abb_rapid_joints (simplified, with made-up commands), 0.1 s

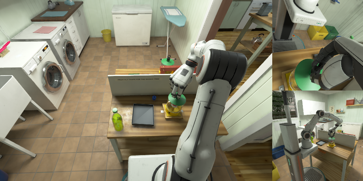R joints 22 36 80 -28 122 162, 530 -150 210, -2 -2 -100, -68 74 0, 19, tips 22 46 176, 33 85 178, 9 87 178, -14 61 79, -31 60 72. Torso joints 526. Base. Camera 20 152 827, 67 -2 -74, -4 -100 0
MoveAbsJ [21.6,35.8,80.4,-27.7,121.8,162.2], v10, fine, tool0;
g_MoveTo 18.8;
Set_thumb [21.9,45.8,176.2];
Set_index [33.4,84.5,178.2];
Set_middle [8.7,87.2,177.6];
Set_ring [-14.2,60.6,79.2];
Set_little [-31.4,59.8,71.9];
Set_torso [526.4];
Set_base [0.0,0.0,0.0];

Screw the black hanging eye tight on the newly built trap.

MoveAbsJ [22.3,35.4,80.8,-25.6,120.8,162.7], v100, fine, tool0;
g_MoveTo 19.0;
Set_thumb [21.9,44.8,176.2];
Set_index [33.4,85.5,178.2];
Set_middle [8.7,88.2,177.6];
Set_ring [-14.3,60.9,78.8];
Set_little [-30.8,59.8,72.0];
